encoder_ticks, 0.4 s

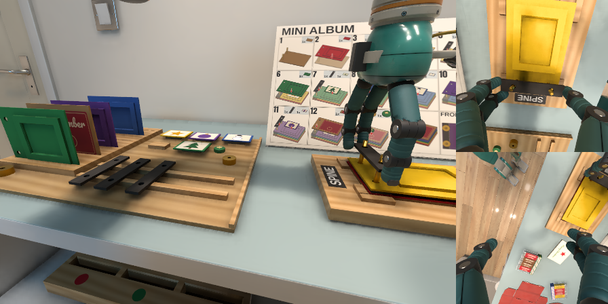R joints 103 73 -62 116 105 -98 28, 422 -194 1030, 0 0 -100, 75 66 0, 114, tips 0 -66 145, 12 65 147, -12 65 147. L joints 102 37 -70 88 87 -90 91, 506 11 920, 3 -2 -100, -95 -32 -2, 91, tips 0 57 146, 12 -55 146, -12 -47 147. Torso joints 441. Base. Head 30 21. Camera 185 46 1019, 81 47 -36, 50 -87 0
3222,2876,1345,3370,3248,933,2365,114,0,-66,145,12,65,147,-12,65,147,3206,2465,1246,3048,3043,1024,3086,91,0,57,146,12,-55,146,-12,-47,147,441,0,0,2048,2389,2286

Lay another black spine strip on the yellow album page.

3222,2876,1345,3370,3248,933,2365,114,0,-66,146,12,66,147,-12,65,147,3193,2461,1240,3047,3031,1035,3086,77,0,54,146,12,-51,147,-12,-48,147,441,0,0,2048,2390,2286
